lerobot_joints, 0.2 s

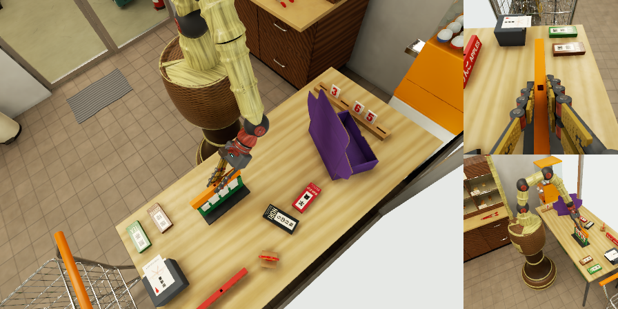R joints 35 14 52 90 -81 48 -32, 347 -467 994, -29 -69 -66, -92 39 0, 17. Torso joints 340. Base. Camera 669 -669 1870, -33 34 -88, 87 48 -14
{"j1.pos": 34.7, "j2.pos": 14.1, "j3.pos": 52.1, "j4.pos": 90.2, "j5.pos": -80.7, "j6.pos": 48.4, "j7.pos": -31.6, "grip.pos": 13, "t1.pos": 340.1, "forward.pos": 0.0, "left.pos": 0.0, "turn_left.pos": 0.0}

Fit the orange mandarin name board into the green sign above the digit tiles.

{"j1.pos": 34.7, "j2.pos": 14.6, "j3.pos": 52.5, "j4.pos": 89.8, "j5.pos": -81.3, "j6.pos": 48.3, "j7.pos": -30.9, "grip.pos": 0, "t1.pos": 340.1, "forward.pos": 0.0, "left.pos": 0.0, "turn_left.pos": 0.0}
